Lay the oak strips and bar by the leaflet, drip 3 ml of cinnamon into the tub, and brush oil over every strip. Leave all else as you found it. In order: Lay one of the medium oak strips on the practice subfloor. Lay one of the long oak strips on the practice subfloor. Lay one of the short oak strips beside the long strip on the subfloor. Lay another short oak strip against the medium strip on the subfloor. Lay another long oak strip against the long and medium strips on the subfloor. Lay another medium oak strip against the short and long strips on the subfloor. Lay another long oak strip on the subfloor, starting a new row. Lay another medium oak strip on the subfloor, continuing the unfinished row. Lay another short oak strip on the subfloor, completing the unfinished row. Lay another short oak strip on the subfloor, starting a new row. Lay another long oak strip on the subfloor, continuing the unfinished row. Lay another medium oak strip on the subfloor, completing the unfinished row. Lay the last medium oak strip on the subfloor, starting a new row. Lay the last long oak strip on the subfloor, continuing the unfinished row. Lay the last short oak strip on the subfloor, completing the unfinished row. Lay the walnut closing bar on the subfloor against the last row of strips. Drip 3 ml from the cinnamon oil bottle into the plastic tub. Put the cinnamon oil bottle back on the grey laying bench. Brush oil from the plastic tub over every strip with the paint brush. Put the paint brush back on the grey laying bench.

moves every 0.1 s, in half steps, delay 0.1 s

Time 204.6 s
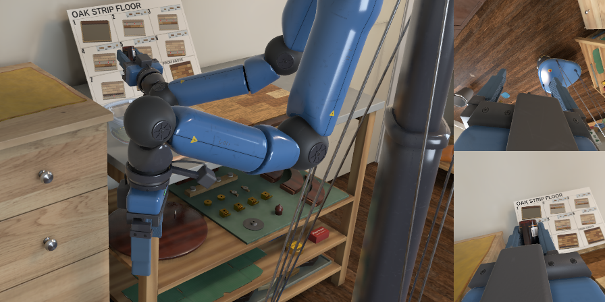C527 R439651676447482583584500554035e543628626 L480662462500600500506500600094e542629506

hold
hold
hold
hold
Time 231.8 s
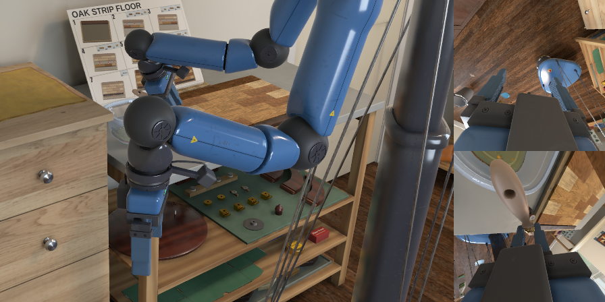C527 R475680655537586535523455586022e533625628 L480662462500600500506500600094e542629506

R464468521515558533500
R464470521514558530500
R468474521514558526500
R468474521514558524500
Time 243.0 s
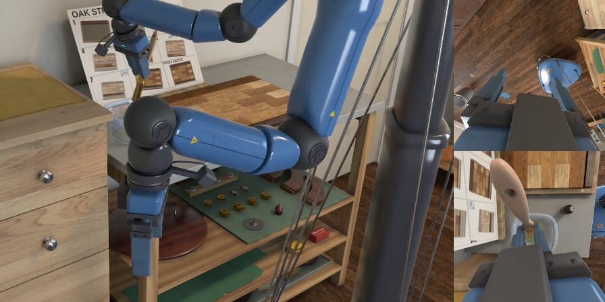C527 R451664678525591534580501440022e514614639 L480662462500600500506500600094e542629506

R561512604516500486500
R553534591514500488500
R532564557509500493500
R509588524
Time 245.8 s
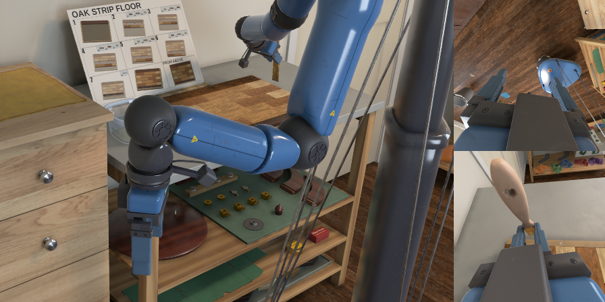C527 R551683781548561562579500439022e547614675 L480662462500600500506500600094e542629506

hold
hold
R472504500500500502500
R444508494498500502500
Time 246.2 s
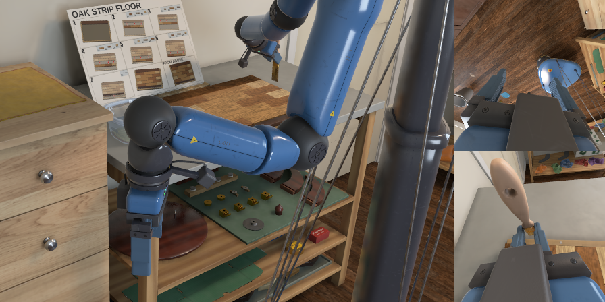C527 R551683780548561563579500439022e547614675 L480662462500600500506500600094e542629506

R432504469495500503500
R427498446493500505500
R423498432493500505500
R420498427493500505500
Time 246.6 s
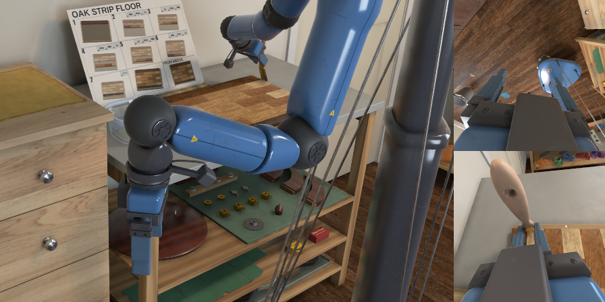C527 R537684774547564561579500439022e542615673 L480662462500600500506500600094e542629506

R420502425493500505500
R420500427493500507500
R428494428491500505500
R445488435493500503500
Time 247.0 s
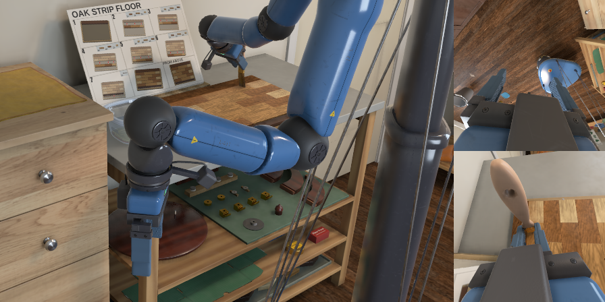C527 R519683758544569558579501439022e538619662 L480662462500600500506500600094e542629506

R492498472
R540510516502502498500
R571512549505502497500
R583506567507500497500
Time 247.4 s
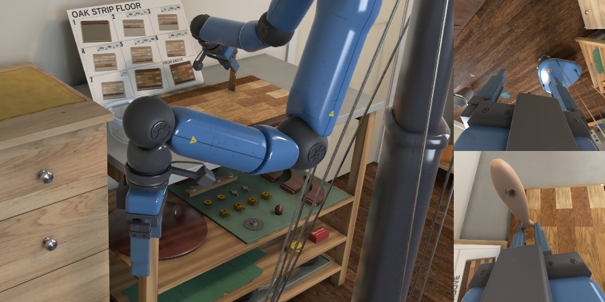C527 R516683751544570556579500439022e539621658 L480662462500600500506500600094e542629506

R586504572507498495500
R584502574507498493500
R582500571507500495500
R581500569507500495500
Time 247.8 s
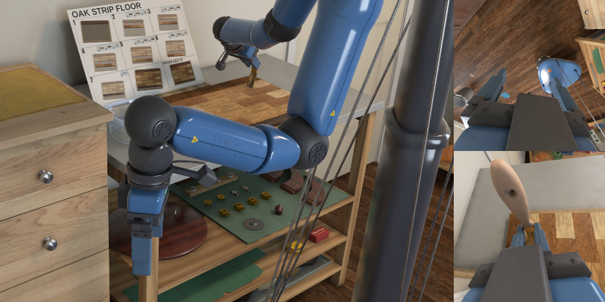C527 R535684767546566560579500439022e544619666 L480662462500600500506500600094e542629506

R568500559507500495500
R552500544505500497500
R529500525502500498500
hold
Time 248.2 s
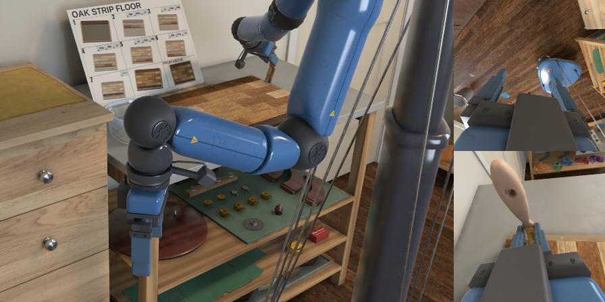C527 R549684780548562562579500439022e547614675 L480662462500600500506500600094e542629506

hold
hold
hold
hold
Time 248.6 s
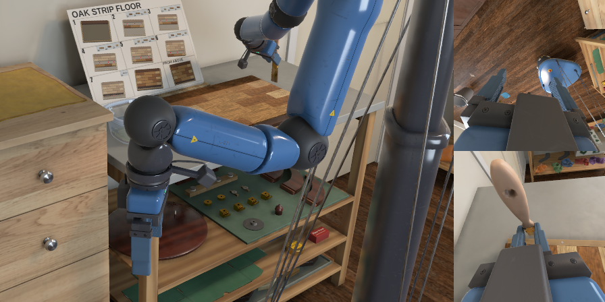C527 R550684781548561563579500439022e547613676 L480662462500600500506500600094e542629506

hold
R486500474498500502500
R466500446495500503500
R442498430495500503500
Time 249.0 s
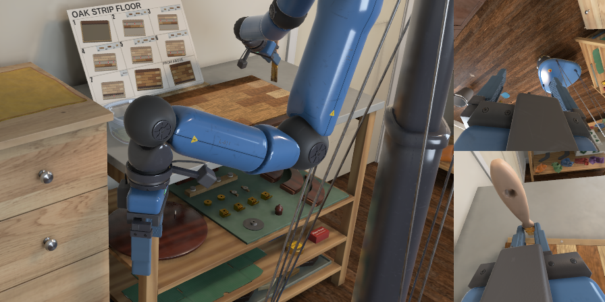C527 R549684779548562562579500439022e547615674 L480662462500600500506500600094e542629506

R422496425495500503500
R407500419493500505500
R400502414491500507500
R398504412489500506500
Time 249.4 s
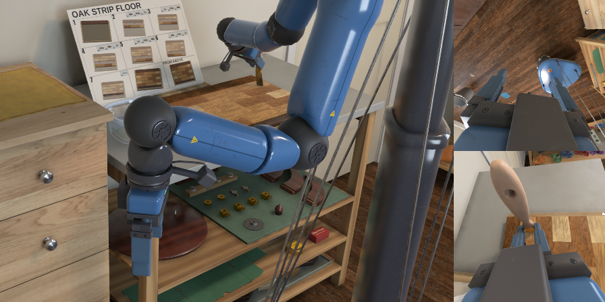C527 R533684762545566560579500439022e545621661 L480662462500600500506500600094e542629506

R398504410489500508500
R398504410491500509500
R398502410491502507500
R397502409489502506500
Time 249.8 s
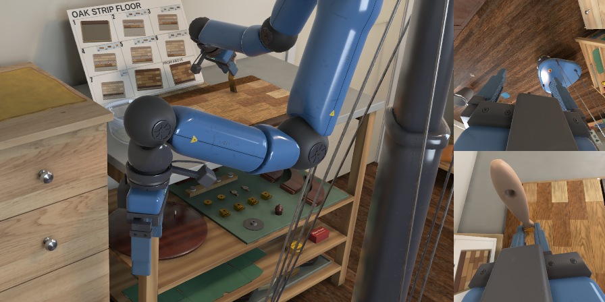C527 R510684742542572555580501440022e539623653 L480662462500600500506500600094e542629506

R395502409489500508500
R397502409489500508500
R398502412489500506500
R402502414491500507500
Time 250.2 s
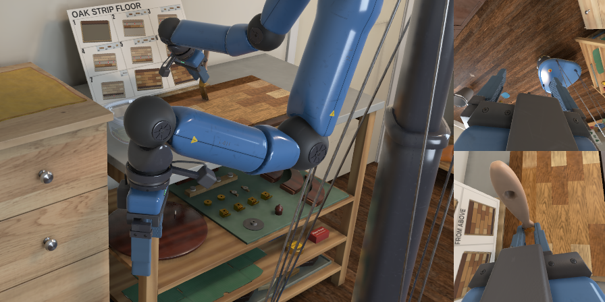C527 R488684722538578550579500439022e530621649 L480662462500600500506500600094e542629506

R409502419491500507500
R425502436491500507500
R446496455
R473472478
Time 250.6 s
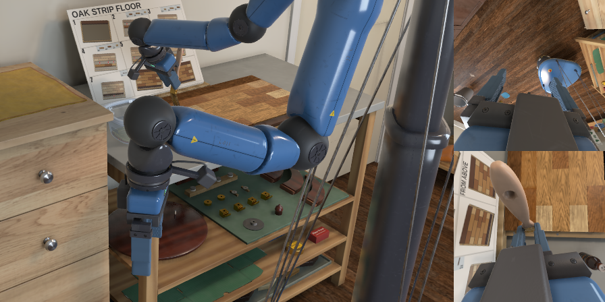C527 R468684704535582546579500439022e518615646 L480662462500600500506500600094e542629506

R494442497498500502500
R502416502
R497406493498500502500
R472428455493502505500
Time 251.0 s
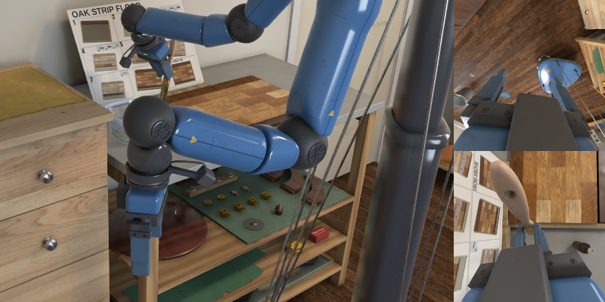C527 R465672701534583544580500439022e519616645 L480662462500600500506500600094e542629506

R450462417489502508500
R436486399486500510500
R436506399484500510500
R451542422489500508500
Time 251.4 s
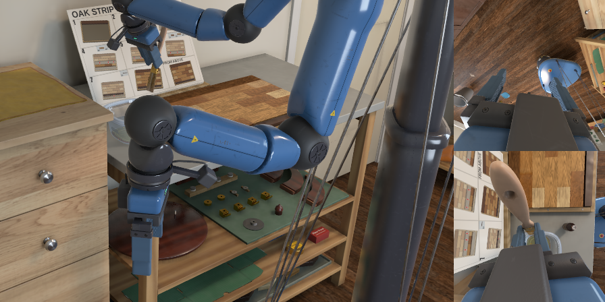C527 R456662686528588537579500439022e515615641 L480662462500600500506500600094e542629506

R469574449493500507500
R486594476495500505500
R495596495
R500582500
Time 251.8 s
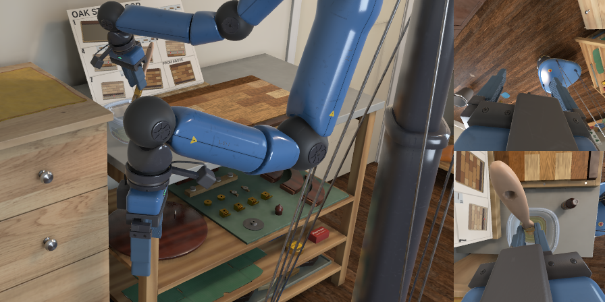C527 R448676673525591532579500439022e511612638 L480662462500600500506500600094e542629506

R500562500
R500532500
R502510500
hold
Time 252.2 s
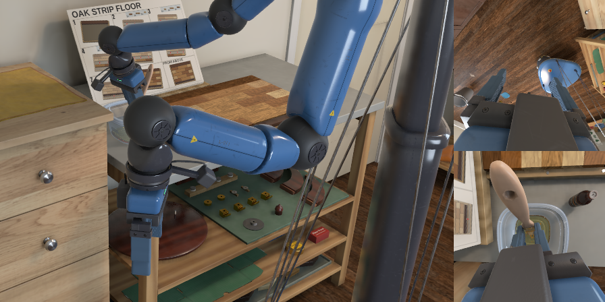C527 R448690673524592532579500439022e507609638 L480662462500600500506500600094e542629506

hold
hold
R500470502
R500438500
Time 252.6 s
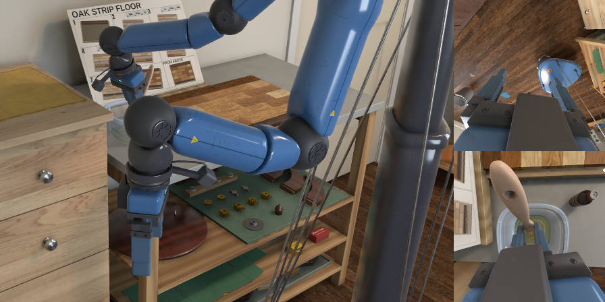C527 R448690673524592532579500439022e507609638 L480662462500600500506500600094e542629506

R500418498
R504408503
R521408519503504494500
R540420543507510491500
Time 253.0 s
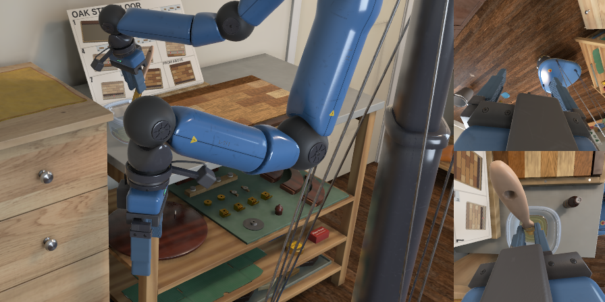C527 R448673673523592532579501439022e512613637 L480662462500600500506500600094e542629506

R560452568512514490500
R578484585514518486500
R582514585514518486500
R570538573512516488500
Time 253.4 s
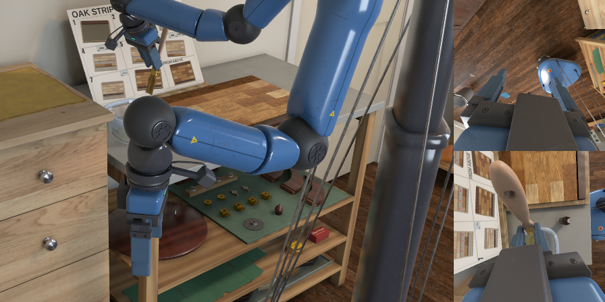C527 R460662687533587535573500432022e517616641 L480662462500600500506500600094e542629506

R542568545507510491500
R514590514
R498582500502500500500
R500560500
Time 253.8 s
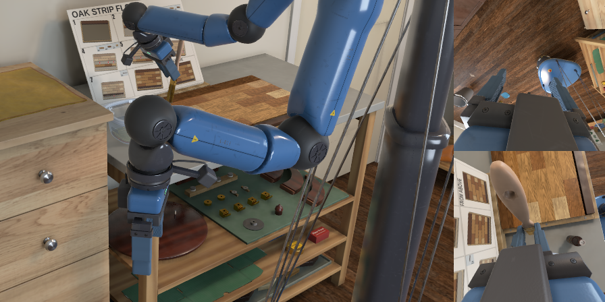C527 R470676697542583537567499426022e518616645 L480662462500600500506500600094e542629506

R521530519502500500500
R546508541503500496500
R564498556505500495500
R575496566507498495500
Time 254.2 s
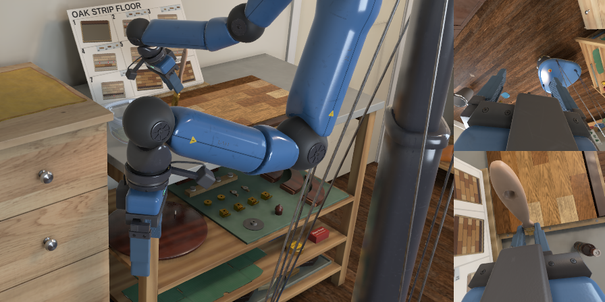C527 R474684702543582538567500426022e520616647 L480662462500600500506500600094e542629506

R588498576507498493500
R594500585507500491500
R598500590507500491500
R599500592507500491500
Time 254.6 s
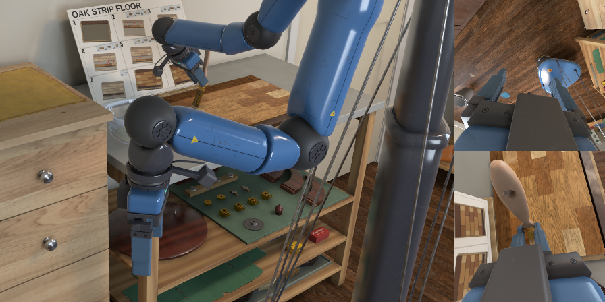C527 R493684719546578542568500426022e530621650 L480662462500600500506500600094e542629506

R602502590507500491500
R602500590509500491500
R602500590509500491500
R600500590507500491500
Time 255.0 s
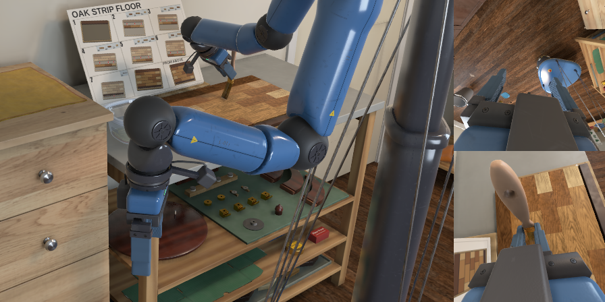C527 R515684739551572546567500426022e538622655 L480662462500600500506500600094e542629506

R600500590507500493500
R599500592507498493500
R598502590507498491500
R592500585507500491500
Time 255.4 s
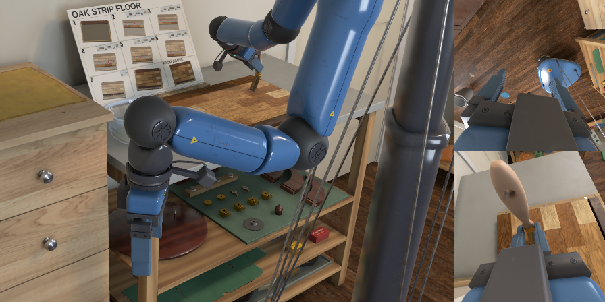C527 R538684759555567550567500426022e543620664 L480662462500600500506500600094e542629506

R576500570507500495500
R555500551505500497500
R529500525
hold
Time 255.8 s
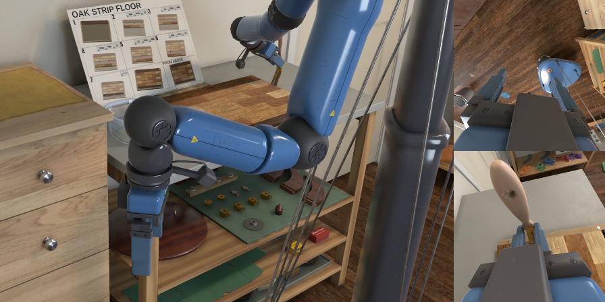C527 R555684774558562553567500426022e546613676 L480662462500600500506500600094e542629506

R498498500
hold
hold
hold
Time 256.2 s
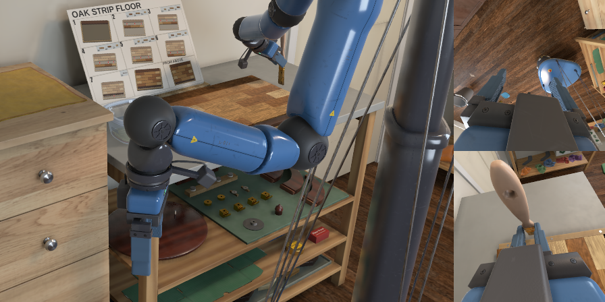C527 R555684775558561553567500426022e546613677 L480662462500600500506500600094e542629506

hold
hold
R477500480500500502500
R450500456497500504500
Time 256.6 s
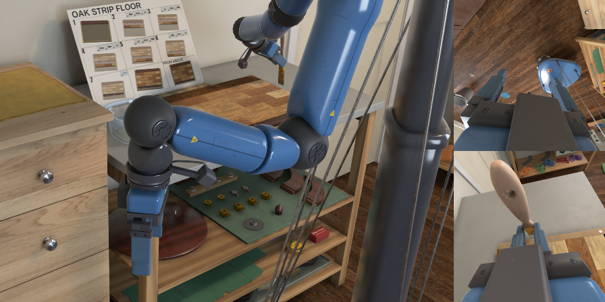C527 R555684775558562553567500426022e546613677 L480662462500600500506500600094e542629506

R431500437495500505500
R420498425493500505500
R410500415493500507500
R404502411493500507500
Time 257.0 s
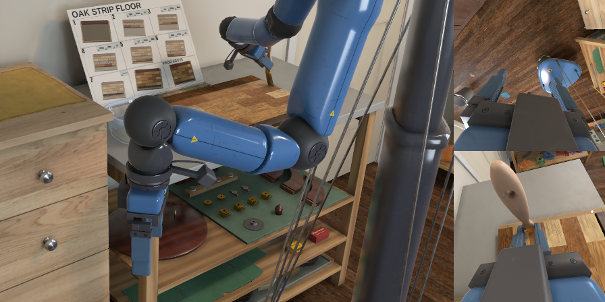C527 R541684763556565551568500426022e544619666 L480662462500600500506500600094e542629506

R400502410493500509500
R400504410491500509500
R398504410491500509500
R398502410491502509500
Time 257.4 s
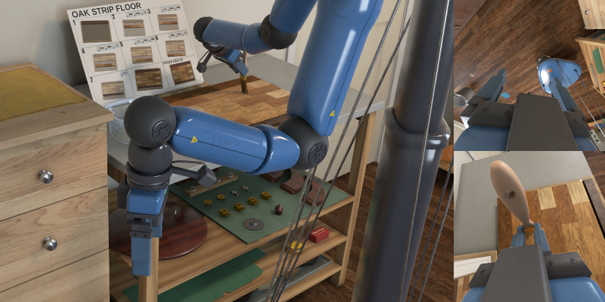C527 R519684743552571548568501427022e540622656 L480662462500600500506500600094e542629506

R399502408491502509500
R399502408491500509500
R398502410491500509500
R398502410491500509500
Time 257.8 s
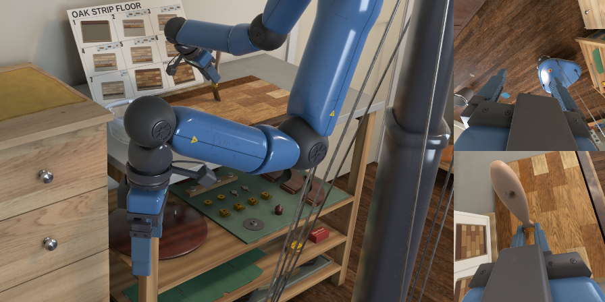C527 R497684722547576544568500426022e532621650 L480662462500600500506500600094e542629506

R404502413491500509500
R413502420493500509500
R427502436493502507500
R448498454
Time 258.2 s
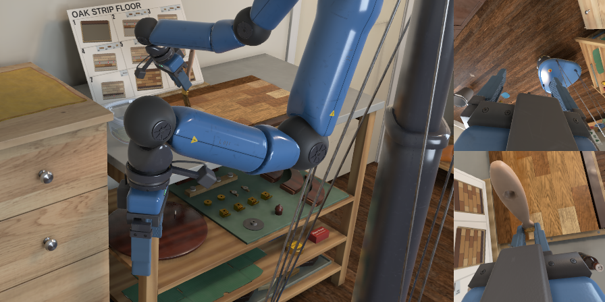C527 R476684703543581540568501427022e521617646 L480662462500600500506500600094e542629506

R475474478495500503500
R494444497
R502416500
R497406493500498502500
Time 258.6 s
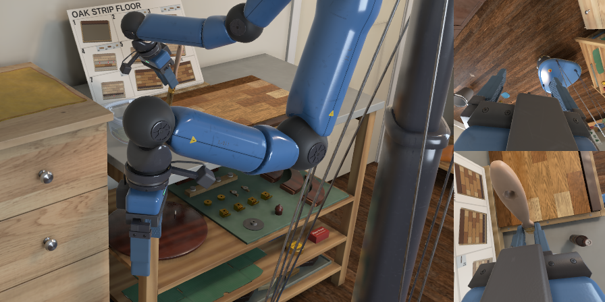C527 R469678697541583537568500426022e518616645 L480662462500600500506500600094e542629506

R467428463495492505500
R438460432489486508500
R420484415486482510500
R418506415486482512500
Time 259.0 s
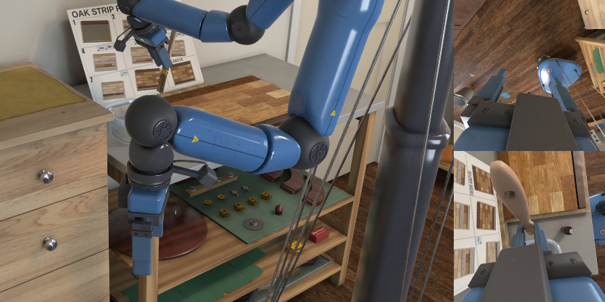C527 R462663689535587536572500431022e517616642 L480662462500600500506500600094e542629506

R437544436488486510500
R462576460493492509500
R485594481495496505500
R497594495
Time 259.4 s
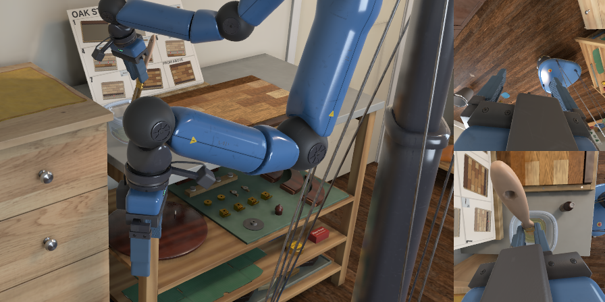C527 R448671674525591532579500438022e512613638 L480662462500600500506500600094e542629506

R500580502
R500562502
R500532502
hold
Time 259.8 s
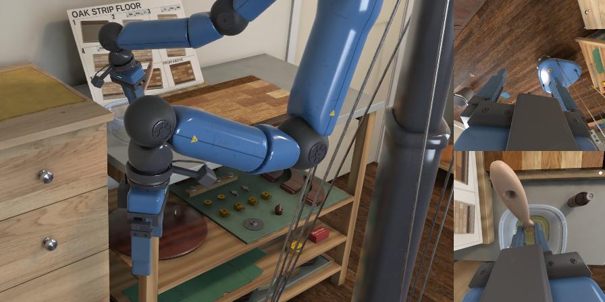C527 R448689673524592531579500439022e507609638 L480662462500600500506500600094e542629506

hold
hold
hold
R500472500
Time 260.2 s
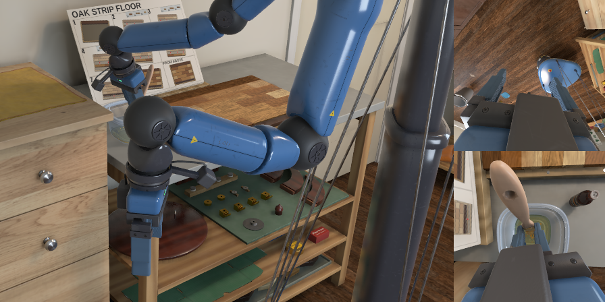C527 R448690673524592531579500439022e507609639 L480662462500600500506500600094e542629506

R500440500
R500418498
R506406501
R524408516505504497500
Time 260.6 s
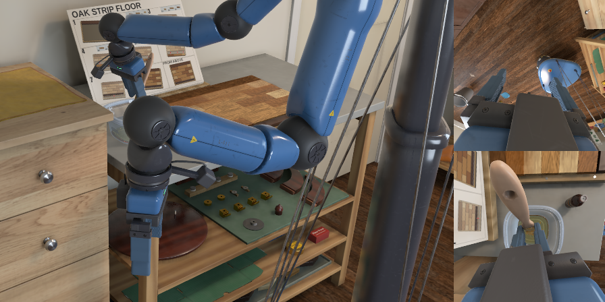C527 R448679673523592531579501439022e511612638 L480662462500600500506500600094e542629506

R545420535507510493500
R572452556512514490500
R593484569516518486500
R597516569516518486500
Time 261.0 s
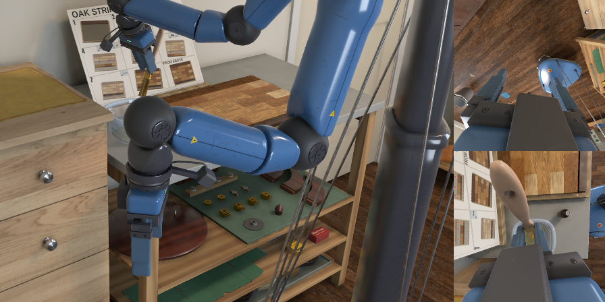C527 R457662680528590534576501435022e517616639 L480662462500600500506500600094e542629506

R584538561514516488500
R549568536507510491500
R517590511
R500582498500502498500
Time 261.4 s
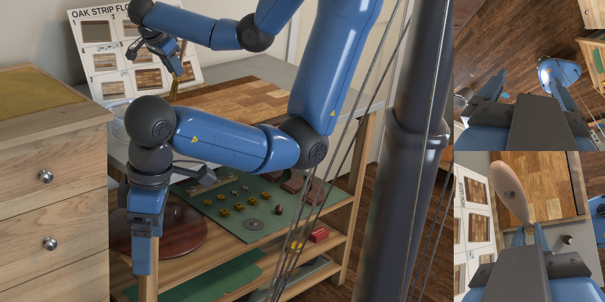C527 R474671693540583538568501427022e525620641 L480662462500600500506500600094e542629506

R502558500
R521530519500498498500
R546508541503498496500
R564498556505500497500
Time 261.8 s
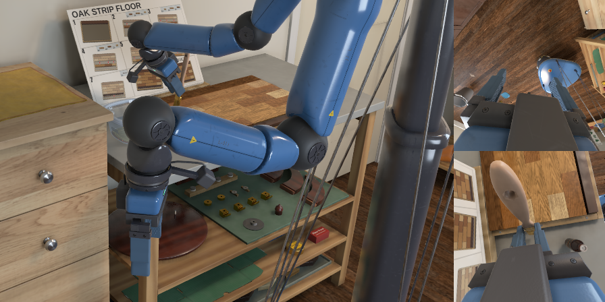C527 R476684694542582538568500426022e524619642 L480662462500600500506500600094e542629506

R575496566505500495500
R588498576507500493500
R596500586507500491500
R600500590507500491500
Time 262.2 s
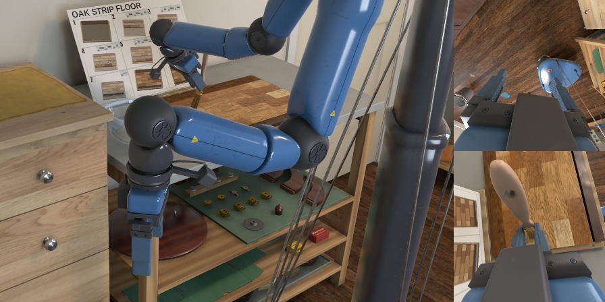C527 R492684709545579541568500426022e533623645 L480662462500600500506500600094e542629506

R600500590509500491500
R602502590509500491500
R602500590507500491500
R600500590507500491500
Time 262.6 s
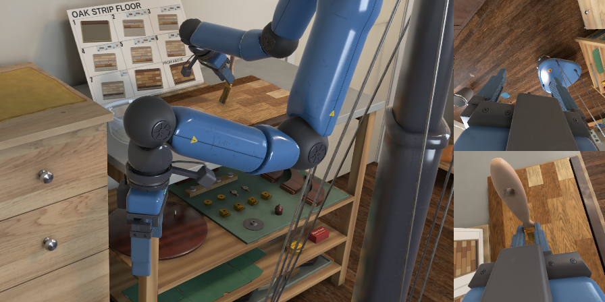C527 R514684729550574545567500426022e542625648 L480662462500600500506500600094e542629506

R599500592509500491500
R599500592509498491500
R600500590507498491500
R598500590507500491500
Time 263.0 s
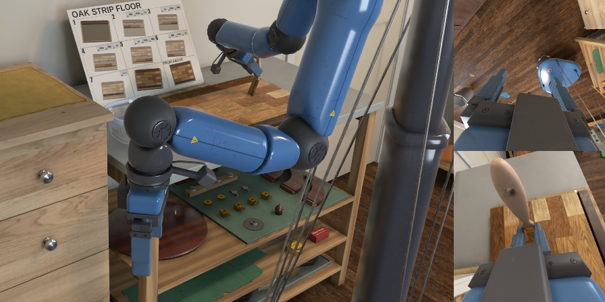C527 R536684749554568549567500426022e546624655 L480662462500600500506500600094e542629506

R592500585507500493500
R576500570507500495500
R555500551505500497500
R526500526
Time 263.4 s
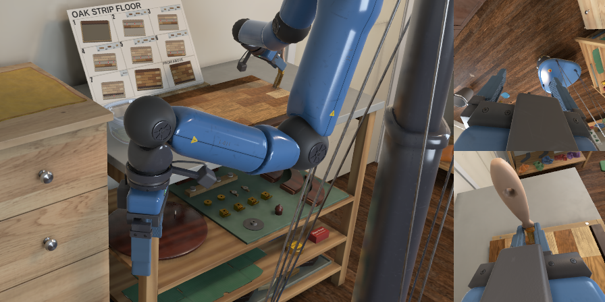C527 R556684767558562552567500426022e549620667 L480662462500600500506500600094e542629506

R507500507
hold
hold
hold
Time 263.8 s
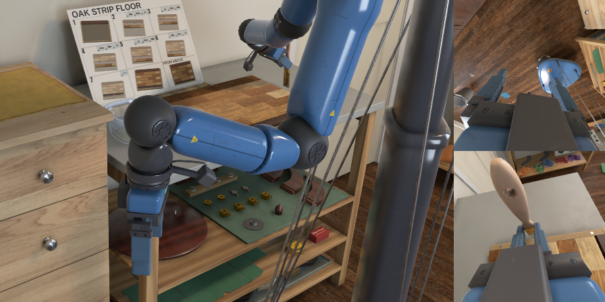C527 R560684771558562553567500426022e550618669 L480662462500600500506500600094e542629506

hold
R498500500
hold
hold
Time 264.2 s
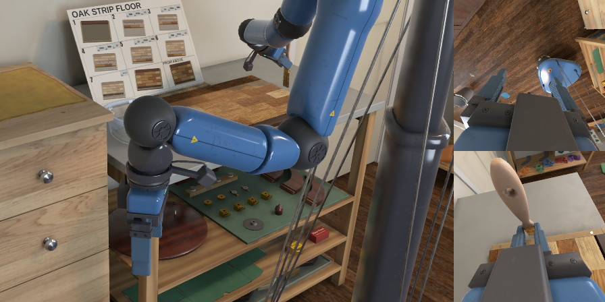C527 R560684771558562553567500426022e550618669 L480662462500600500506500600094e542629506

R500498500
hold
R496498497
R477500478
